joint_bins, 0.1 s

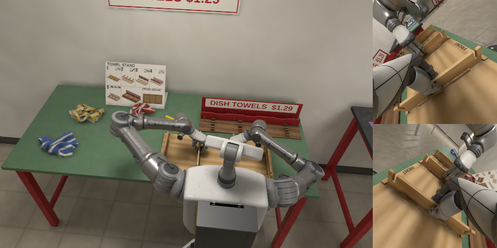R joints 42 44 -39 123 82 -77 -22, 515 -79 58, 1 2 -100, -6 100 2, 4, tips 17 39 134, 26 60 136, 7 59 136, -11 58 131. L joints 76 65 -84 124 102 -41 -29, 515 119 58, -1 0 -100, 7 100 0, 4, tips 17 -39 135, 24 -60 136, 7 -59 136, -11 -58 130. Torso joints 652. Base. Camera -608 98 1363, 71 6 -70, 10 -99 1

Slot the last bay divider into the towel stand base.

128 128 128 128 128 128 128 13 128 128 128 128 128 128 128 128 128 128 128 128 128 128 128 128 128 128 128 13 128 128 128 128 128 128 128 128 128 128 128 128 128 128 128 128
